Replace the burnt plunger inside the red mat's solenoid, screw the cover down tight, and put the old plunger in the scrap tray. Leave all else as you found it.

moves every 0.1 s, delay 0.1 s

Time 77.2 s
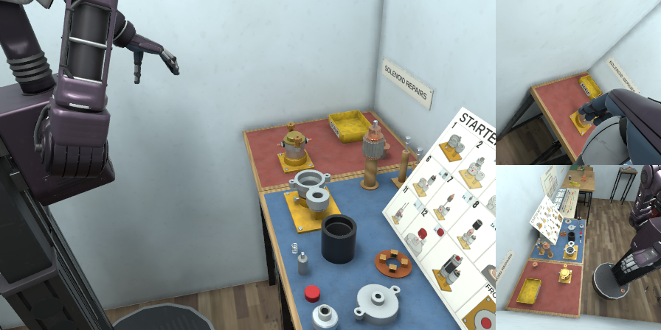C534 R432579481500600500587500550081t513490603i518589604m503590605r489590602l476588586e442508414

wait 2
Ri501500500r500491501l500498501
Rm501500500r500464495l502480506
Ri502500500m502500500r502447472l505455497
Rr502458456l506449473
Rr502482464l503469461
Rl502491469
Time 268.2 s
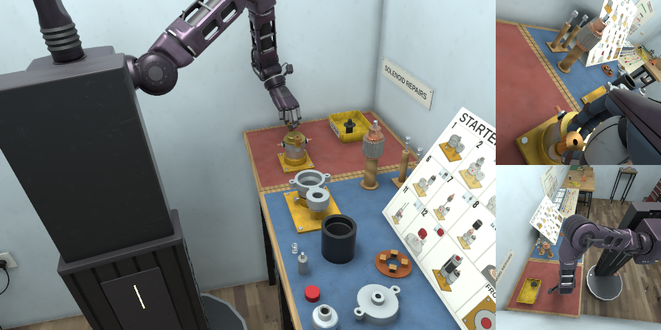C534 R519633498501600500539500408017t511524604i520553605m505553605r492534551l483533546e498531489

R499500499500565500500
R499500499500566500500r499500498l500501499
R499499499500567500500
R498499500501565500500
R498499500501565500500i498488496r500501499l500501499
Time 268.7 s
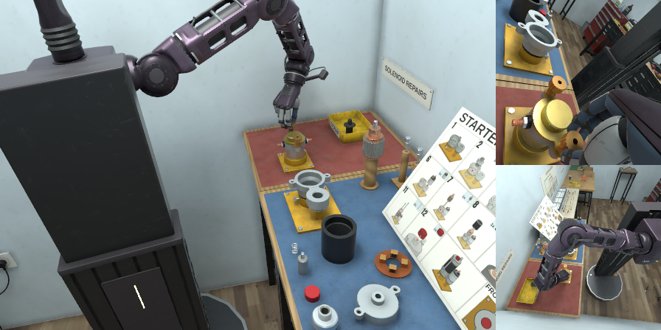C534 R519633498500600499433500425017t512524604i520553605m505553605r492534549l482533544e506540483

R498499500500565500500
R499499500500566500500
R499499500500565500500
R499499500501564500500
R499499501501565500500r500501499l500501500e497482476
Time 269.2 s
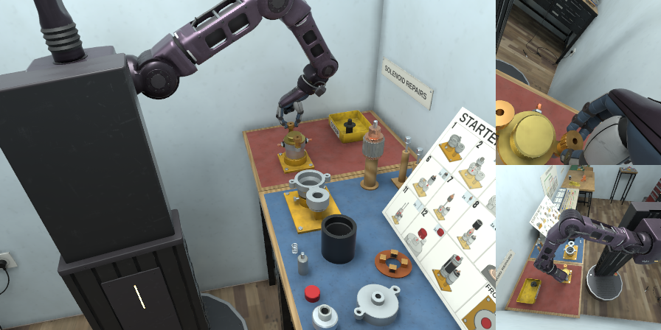C534 R519633498500600500404500527017t513524604i520553605m505553605r492535548l482534543e508537473

R499499501501565500500
R499499500500555500500
R499499500500530500500
hold
R499499501500501500500
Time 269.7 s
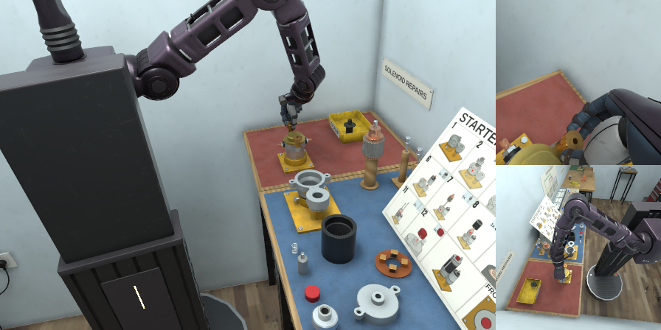C534 R519633498500600500464500593016t512525604i521553605m504554605r492536547l482535543e507529460

hold
hold
R499499500500497499500t502519494i498490497m500492497
R499499500500491499500t501507498i499496499m500497499
R499499501500472500500t500499500i500501500m500501500
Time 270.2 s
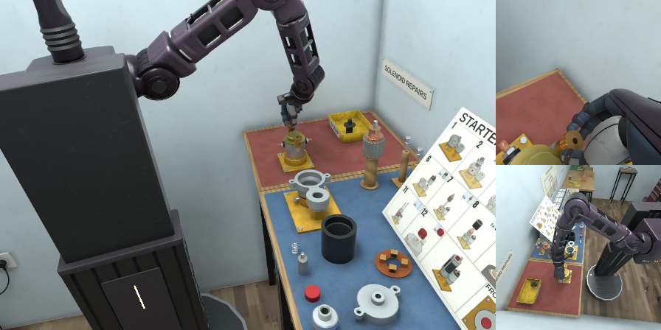C534 R519633498500600500464500593017t513524604i521554606m504554605r492536547l482535543e507529460

R498500501500451500500t500497500i500503500m500503500
R498500501499437500500t499497500i500503500m500504500
R498500500499434500500
R498500500499434500500m500501500
R498500499500435500500i500501500r500500501l500500501
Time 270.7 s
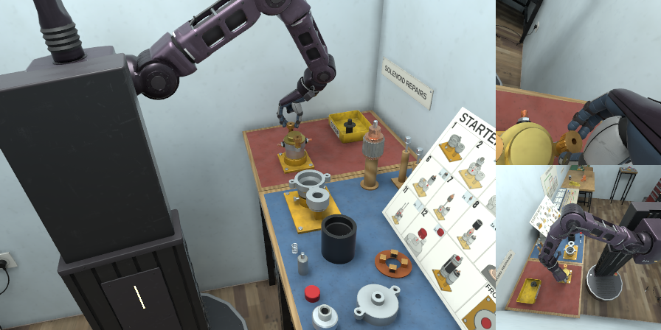C534 R519633499500600500408500540024t513521604i521557606m504558605r492536547l482535543e508535472

R499500499500435500500
R499500499500435500500r500500501l500499502
R499500500500436499500r500500501
R500499500500435499500r500498502l501499502e490496518
R500499499500435499500r500498503l501499502
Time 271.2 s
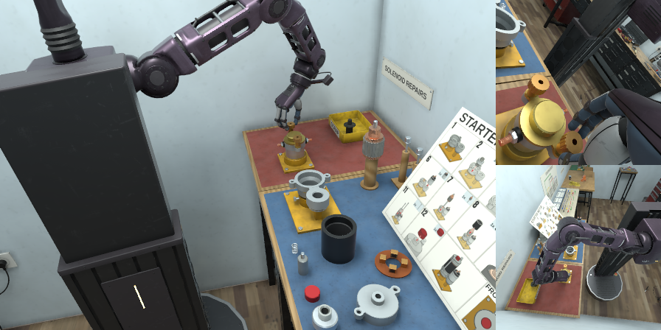C534 R518633498499600500423500436025t513520604i521558606m504558605r492536548l481535545e507540481

R499499499500434499500m501500500r500498503l501499502
R499499500500434499500m501501500l500499503
R500499500500434499500r500500502l500499503
R500499500500435499500r500500502l500500501
R500499500500435500500l500500501
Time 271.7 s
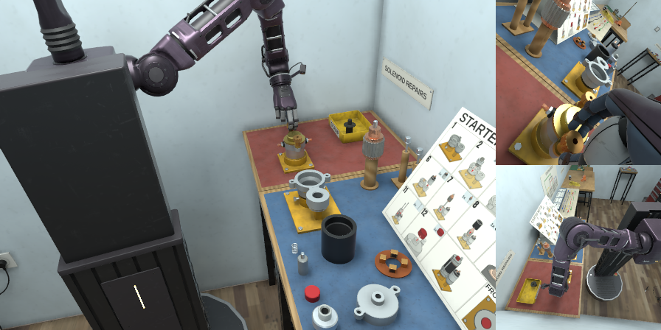C534 R519633498500600500525500403026t513520604i521558606m505558605r492533552l482533548e500533487

R500499500499436500500r500500502
R499499499499437500500e494486494
R499499500500437500500e508492478
R499500500501438500500r500501501
R499500501501456500500
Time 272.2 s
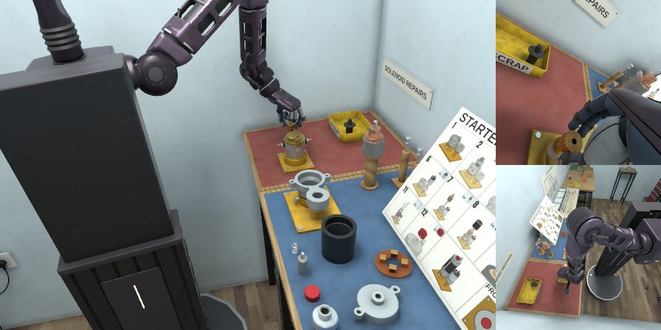C534 R519633498500600499597500476026t513520604i521558606m505559605r492533555l482533549e496525486

R498500501
R499499502501496499500
hold
hold
hold
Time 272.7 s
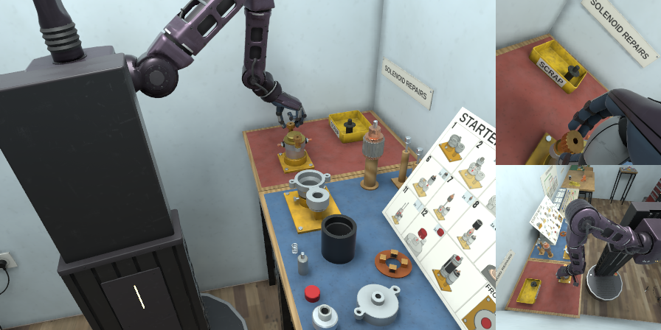C534 R519633498500600500599500516026t513520604i521558606m505559605r492534556l482533549e499524479

hold
Rt500505500i499493499m500495500
R499499500500501500500
R499499500500503500500t500505500i500494500m500495500
R499500500500508500500t500504499i500498499m500498499
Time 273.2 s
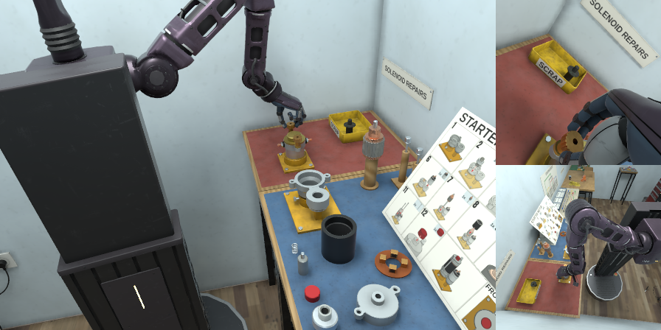C534 R519633498500600500599500515020t513522605i520554605m505556605r492534556l482533549e499524479

R500500500500527500500t501513496i499494498m500495497r500500498l501500499
R500500500499549500500t502522492i498490496m499491495l501500498
R500499500499562500500t503524491i498489496m499491496r500500497
R500499500500566499500t504524491m499491497l501500498
R499499499500566500500m500491497r500500498l500500498
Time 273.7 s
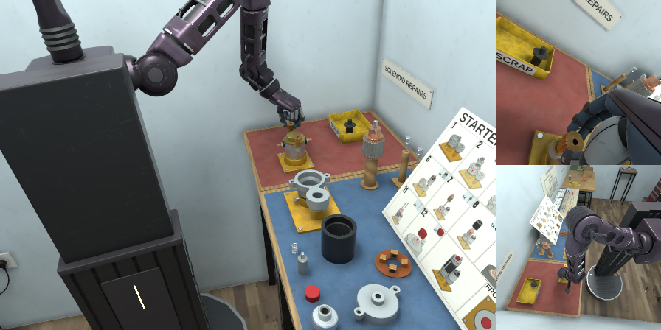C534 R519633498500600500592500460017t511524604i520553605m505553604r492534553l482533548e496526487

R499499499500567500500r500500498
R499500499500566501500r500500498l500500498
R499500499500566500500
R498499499500566500500i498489496m500490496r500500498l500501498
R498499499500566500500
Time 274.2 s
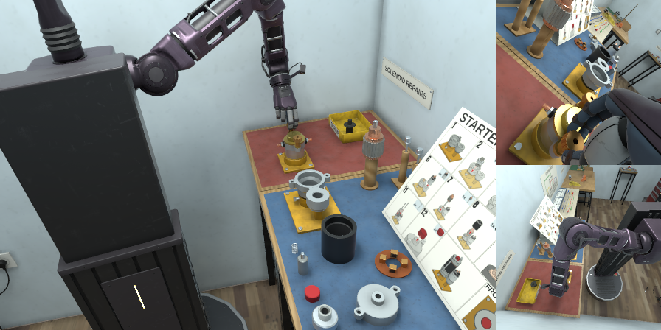C534 R519633498500600500504500400016t511524604i521553605m505554605r492534550l482533545e503535486

R498499499500566500500
R499500499501565500500t505523491r500501498l500501499
R498500499501565500500
R498499500500565500500
R498499500500565500500
